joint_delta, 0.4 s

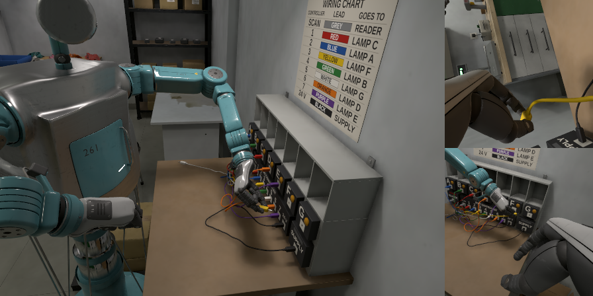R joints -25 104 21 130 125 -30 -1, 359 -202 288, -23 46 -86, 83 56 8, 16, tips 16 25 125, 15 69 126, 7 44 74. L joints 93 41 -116 95 -116 3 138, 586 101 178, 77 -14 -62, 17 98 -1, 1, tips 16 -35 124, 17 -57 126, 7 -46 62. Torso joints 357. Base. Camera 691 -535 692, -31 83 -46, 93 36 3

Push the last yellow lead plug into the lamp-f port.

R500500500500500500499499t500500500i500500500m500499500 L497500505500499503500499t503482493i502516494m500500500
